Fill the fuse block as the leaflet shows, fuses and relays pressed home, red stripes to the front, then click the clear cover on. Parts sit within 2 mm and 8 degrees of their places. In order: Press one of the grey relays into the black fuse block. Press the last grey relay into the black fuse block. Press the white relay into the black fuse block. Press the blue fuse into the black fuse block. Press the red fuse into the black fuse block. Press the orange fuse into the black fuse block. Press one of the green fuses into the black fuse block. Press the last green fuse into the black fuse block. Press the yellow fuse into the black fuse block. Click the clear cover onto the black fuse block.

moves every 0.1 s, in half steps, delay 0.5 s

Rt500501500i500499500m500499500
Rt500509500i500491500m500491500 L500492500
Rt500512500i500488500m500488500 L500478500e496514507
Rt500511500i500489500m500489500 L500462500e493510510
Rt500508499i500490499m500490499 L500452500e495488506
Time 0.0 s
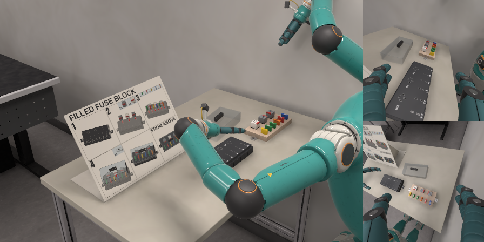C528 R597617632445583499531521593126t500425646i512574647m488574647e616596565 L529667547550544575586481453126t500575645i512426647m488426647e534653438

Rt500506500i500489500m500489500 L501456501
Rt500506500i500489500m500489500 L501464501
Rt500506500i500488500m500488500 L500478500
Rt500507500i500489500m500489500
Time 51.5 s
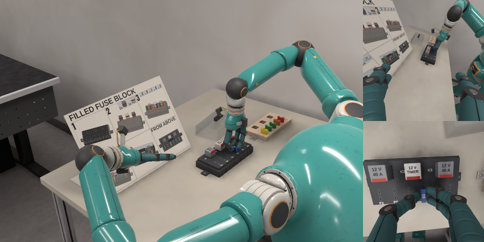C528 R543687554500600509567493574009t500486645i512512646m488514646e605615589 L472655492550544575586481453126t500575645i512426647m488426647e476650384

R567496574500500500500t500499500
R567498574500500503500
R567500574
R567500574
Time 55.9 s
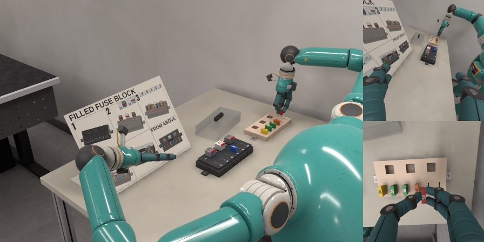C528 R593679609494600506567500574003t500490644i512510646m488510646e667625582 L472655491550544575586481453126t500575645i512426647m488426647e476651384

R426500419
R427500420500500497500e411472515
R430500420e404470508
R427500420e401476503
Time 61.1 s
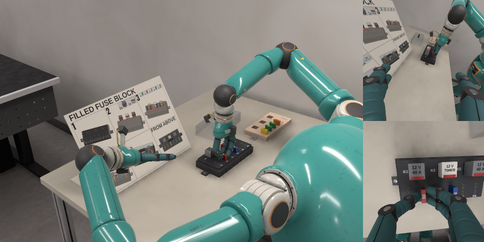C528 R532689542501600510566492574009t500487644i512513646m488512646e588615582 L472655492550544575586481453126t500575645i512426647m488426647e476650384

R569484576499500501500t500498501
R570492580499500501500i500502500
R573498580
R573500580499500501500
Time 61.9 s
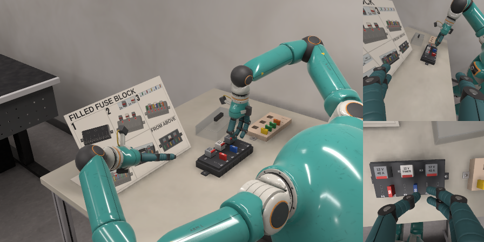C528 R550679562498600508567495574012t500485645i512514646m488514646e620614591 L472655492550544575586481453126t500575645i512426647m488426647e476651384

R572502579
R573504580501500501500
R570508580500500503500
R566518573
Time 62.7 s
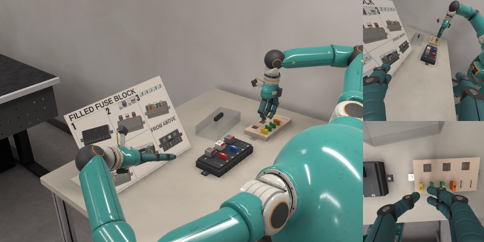C528 R582680597495600507567498575013t500484645i512515646m488514646e661623585 L472655491550544575586481453126t500575645i512426647m488426647e476651384

R501510501
hold
hold
hold
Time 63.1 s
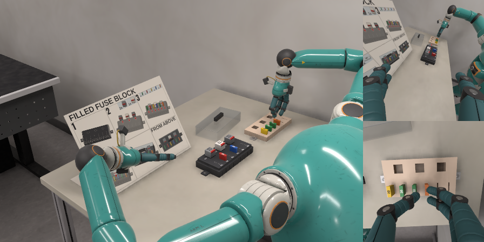C528 R593686609494600506567499575013t500484645i512515646m488514646e667626582 L472655492550544575586481453126t500575645i512426647m488426647e476651384

R499508499499500501500
R499516499499502501500
R500518500
R500514500
R500512500
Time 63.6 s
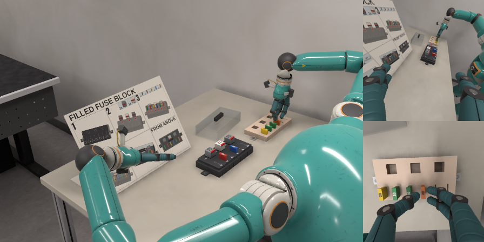C528 R593688609494600506567500575013t500484645i512515646m488514646e667626582 L472655492550544575586481453126t500575645i512426647m488426647e476651384

R500508500
hold
hold
Rt500503500i500497500m500496500
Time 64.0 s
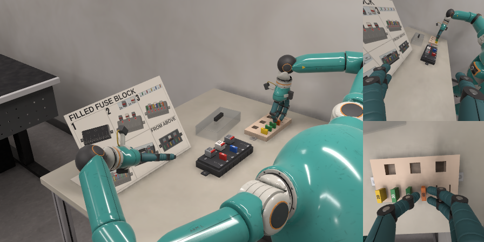C528 R593691609493600506567500574013t500484645i512515646m488514646e667626582 L472655492550544575586481453126t500575645i512426647m488426647e476651384

Rt500504500i500496500m500495500
Rt500504500
Rt500504500i500496500m500495500
Rt500501500i500499500m500499500
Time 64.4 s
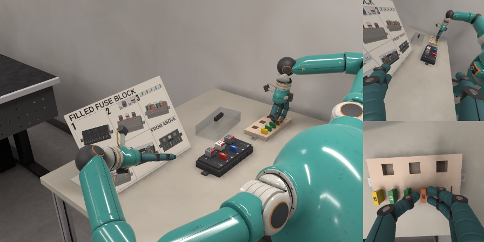C528 R593693609493600506567500574013t500484645i512515646m488514646e667626582 L472655492550544575586481453126t500575645i512426647m488426647e476651384

Rt500508496i500494497m500493497
Rt500516492i500488495m500487494
Rt500521489i500484493m500483492
R500498500
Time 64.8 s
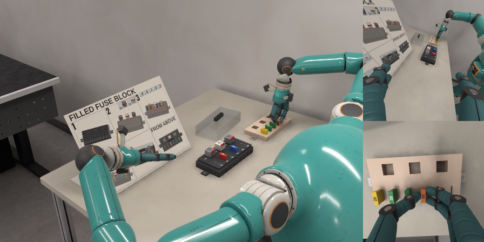C528 R593692609493600506567500574007t500487646i512512647m488510647e667626582 L472655492550544575586481453126t500575645i512426647m488426647e476651384

R501482499m500483492
R498464496
R485446483
R471434470501500499500
R452442449501500496500
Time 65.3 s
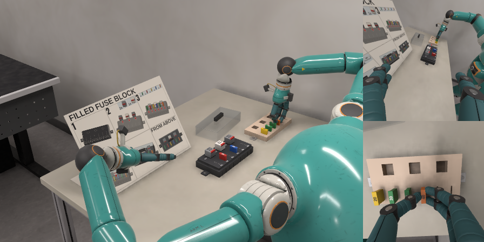C528 R593692609493600506567500574003t500489645i512510646m488509646e667626582 L472655492550544575586481453126t500575645i512426647m488426647e476651384

R439464434501500496500e450476521
R433480426
R431490424501500499500
R430498423503500497500
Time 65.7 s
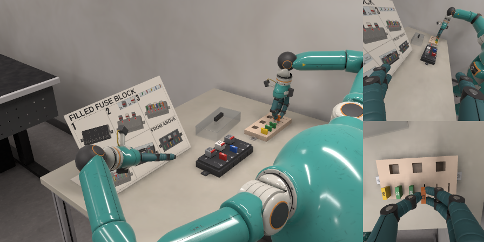C528 R590681606493600506567500574003t500489645i512510646m488509646e665625583 L472655492550544575586481453126t500575645i512426647m488426647e476651384

R429502424
R430506423500498497500e411476512
R433512426e407476505
R440520435501500499500
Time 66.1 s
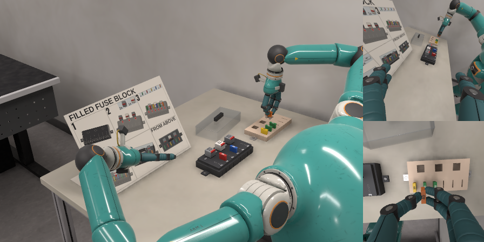C528 R577676592496600507567497574003t500489645i512510646m488509646e652620588 L472655491550544575586481453126t500575645i512426647m488426647e476650384

R453528450
R474532472500500500500
R491530489
R499518499500500500500
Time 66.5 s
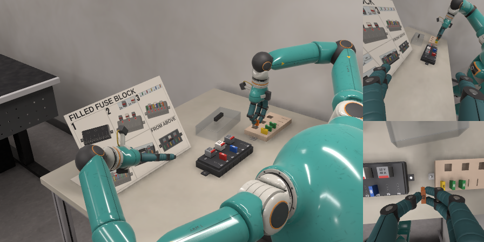C528 R562677575499600509566494575003t500489645i512510646m488509646e632615591 L472655492550544574586481453126t500575645i512426647m488426647e476650384

hold
hold
hold
R500502500497498500500
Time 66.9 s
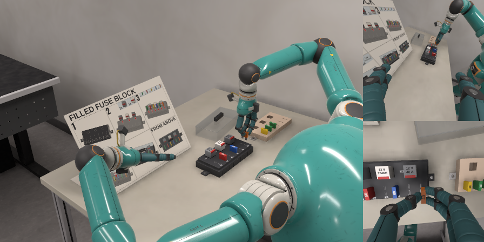C528 R553683566500600509567493574003t500489645i512510646m488509646e621616591 L472655492550544575586481453126t500575645i512426647m488426647e476650384

R500506500496498502500
R500508500
R500508500
R501510499499500499500
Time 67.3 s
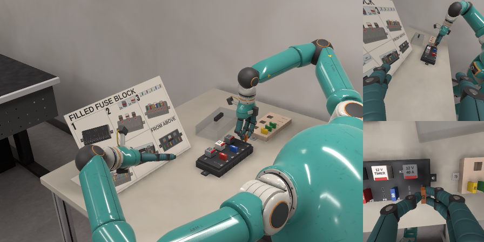C528 R553684566500600510567493574003t500489645i512510646m488509646e621616592 L472655491550544575586481453126t500575645i512426647m488426647e476650384

R501510499
R500508500
hold
hold
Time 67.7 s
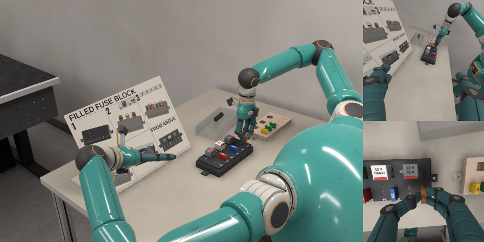C528 R553686566499600508566495575003t500489645i512510646m488509646e621617592 L472655492550544575586481453126t500575645i512426647m488426647e476650384

R500502500
R500504500
R500510500
R500518500
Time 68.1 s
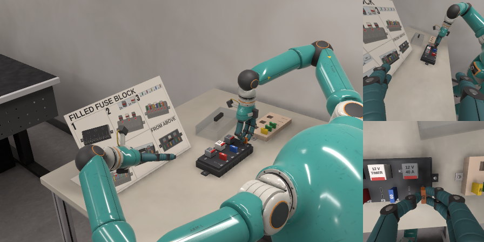C528 R553687566499600507566495575003t500490644i512510646m488509646e621618592 L472655491550544575586481453126t500575645i512426647m488426647e476650384

R500520500
R500520500
R500518500
R500512500
R501504501
R503498500
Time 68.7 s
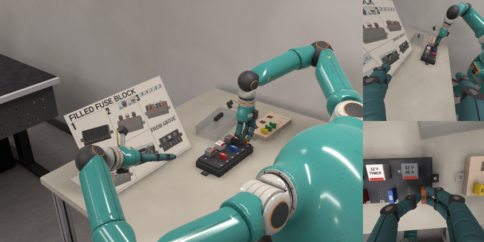C528 R553688566499600507566495575003t500490644i512510646m488509646e621619592 L472655491550544575586481453126t500575645i512426647m488426647e476650384

R501496499
hold
hold
Rt500510496i500492497m500491496
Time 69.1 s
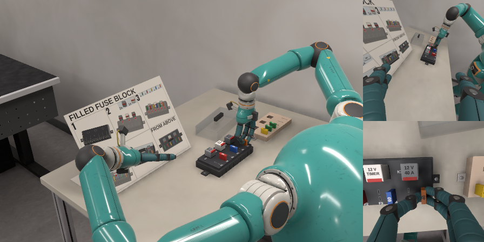C528 R553689566499600507566495575003t500490644i512510646m488509646e621619593 L472655491550544575586481453126t500575645i512426647m488426647e476651384

Rt500500499i500499500m500499500
Rt500499500i500501500m500501500
Rt500498500i500503500m500503500
hold
hold
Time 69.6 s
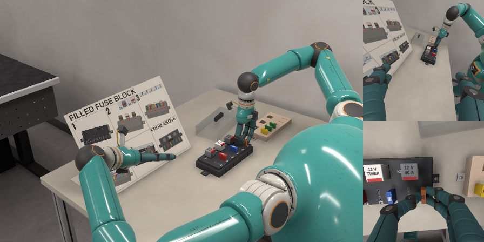C528 R553689566500600507566495575003t500490644i512510646m488509646e621619593 L472655492550544575586481453126t500575645i512426647m488426647e476650384

hold
hold
R500492503e501490496
R501474501
R513462515
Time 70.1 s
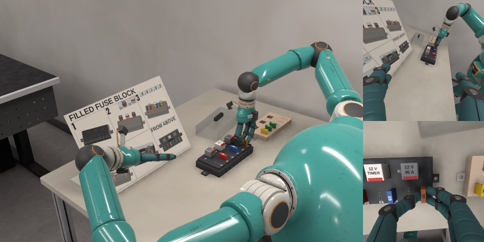C528 R553689566499600507566495575009t500486645i512514646m488513646e621619593 L472655491550544575586481453126t500575645i512426647m488426647e476650384

R537462540500500503500m500501500
R555470561t500499500
R566480570500500503500i500501500
R567492574t500498500m500501500
R569498576499500501500
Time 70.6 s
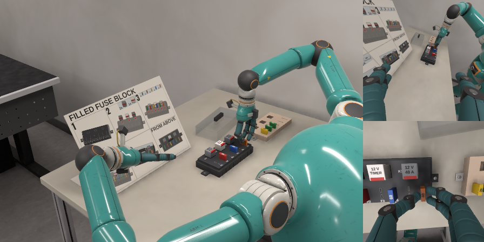C528 R554685566499600507566495575010t500486645i512514646m488513646e623616592 L472655491550544575586481453126t500575645i512426647m488426647e476651384

R569504576500502503500
R569508576500502503500
R563518568
R551530557501500501500
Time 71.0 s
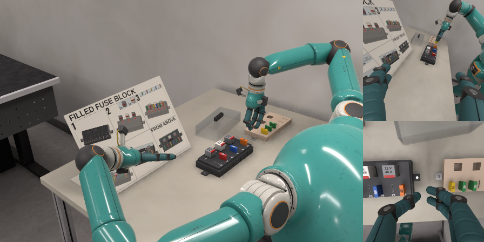C528 R566679580497600507566497575011t500486645i512514646m488514647e644619590 L472655492550544575586481453126t500575645i512426647m488426647e476651384

R535534539501500501500
R516532518
R504524507
R500510500500500500500
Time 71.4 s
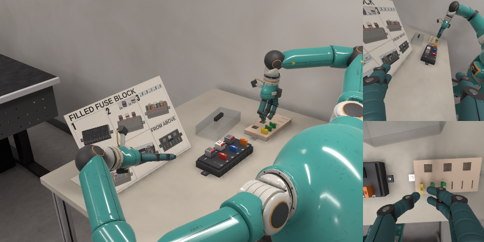C528 R581680596495600506567499575013t500484645i512514646m488514647e660624585 L472655491550544575586481453126t500575645i512426647m488426647e476651384

R499502499
hold
hold
R500508500
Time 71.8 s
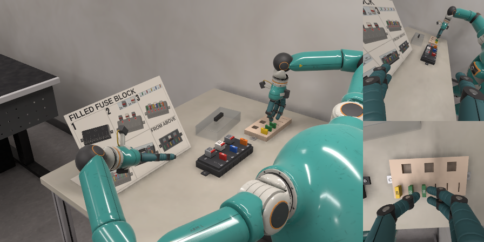C528 R588688603494600506567499575013t500484645i512514646m488514647e664625584 L472655492550544575586481453126t500575645i512426647m488426647e476651384

R501514501497502500500
R501516501
R500516500
R499512499
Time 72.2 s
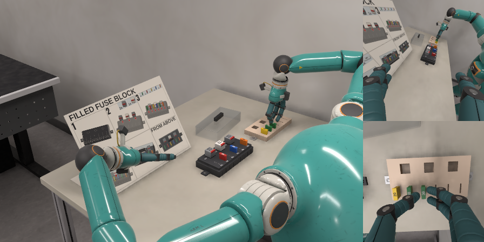C528 R587688603494600506567500575013t500484645i512514646m488514647e664625584 L472655492550544575586481453126t500575645i512426647m488426647e476651384

R500508500
hold
hold
Rt500503500i500496500m500496500
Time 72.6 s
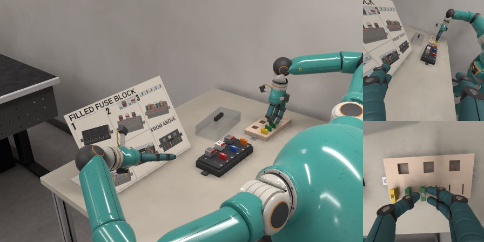C528 R588692603494600505567501574013t500484645i512514646m488514647e664626584 L472655492550544575586481453126t500575645i512426647m488426647e476651384

Rm500495500
Rt500504501i500496500m500495500
Rt500504501i500495500m500495500
Rt500499500i500499500m500499500
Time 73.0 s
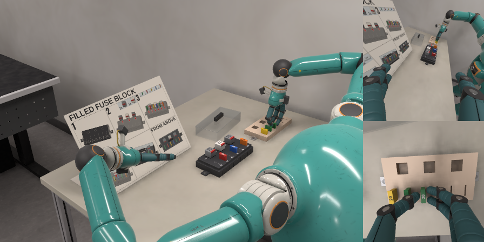C528 R588693603494600505567501574013t500484645i512514646m488514647e664626584 L472655492550544575586481453126t500575645i512426647m488426647e476651384

Rt500508496i500494497m500493497
Rt500516491i500488494m500487494
Rt500522488i500484492m500483492
R500498500i500485493m500484492
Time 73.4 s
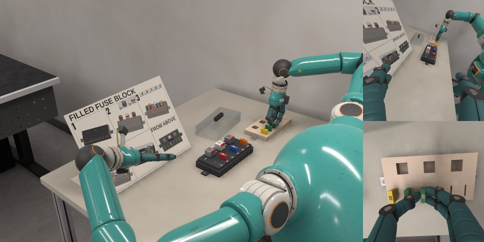C528 R588693603494600505567501574007t500487646i512511647m488510647e664626584 L472655492550544575586481453126t500575645i512426647m488426647e476651384

R499482499t500520490
R497464497
R487446485m500484492
R472436468501500499500e478482506
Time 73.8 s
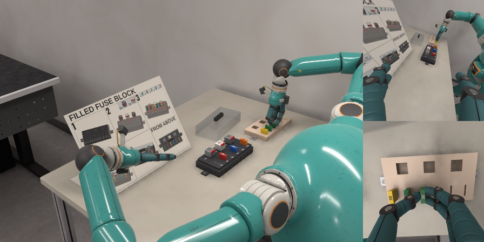C528 R588693603494600505567500574003t500489644i512509646m488509646e664626584 L472655492550544575586481453126t500575645i512426647m488426647e476651384

R455444449e459478514
R440462435e444476519
R434482427500500497500
R433490426
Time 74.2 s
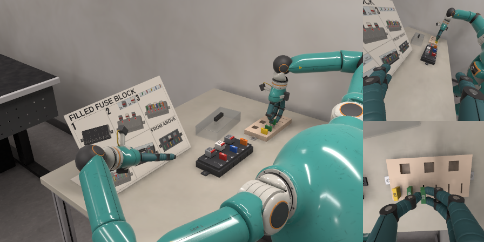C528 R586685602493600505567501574003t500489644i512509646m488509646e663625584 L472655492550544575586481453126t500575645i512426647m488426647e476651384

R431496424501500499500
R431498424
R431500424501498499500e410474505
R431502424e404472497
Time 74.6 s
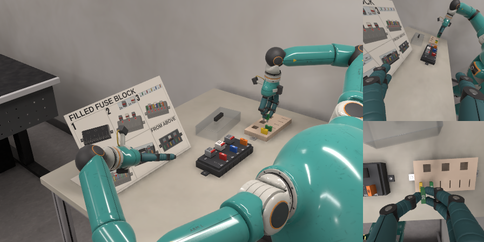C528 R574676589495600506567499574003t500489644i512509646m488509646e652620588 L472655492550544575586481453126t500575645i512426647m488426647e476650384

R431500424
R433500426500500500500
R431502424501500499500
R431502424e399484470
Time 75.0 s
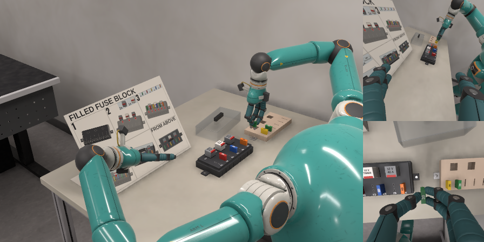C528 R557676570497600508566496575003t500489644i512509646m488509646e632615591 L472655492550544574586481453126t500575645i512426647m488426647e476650384

R434506424e406484463
R437510427500500500500
R445520439501500499500
R456530453
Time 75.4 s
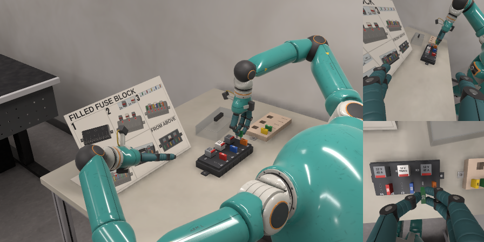C528 R544676555498600509566495575003t500489644i512509646m488509646e609611588 L472655492550544574586481453126t500575645i512426647m488426647e476651384

R474534472
R490528490
R500516500
hold
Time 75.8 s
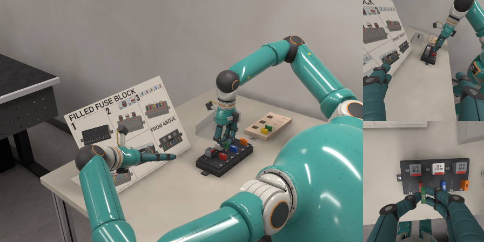C528 R529680538500600510566493574003t500489644i512509646m488509646e589610580 L472655491550544575586481453126t500575645i512426647m488426647e476650384

R500500500
hold
R500500500
R499502501500500497500
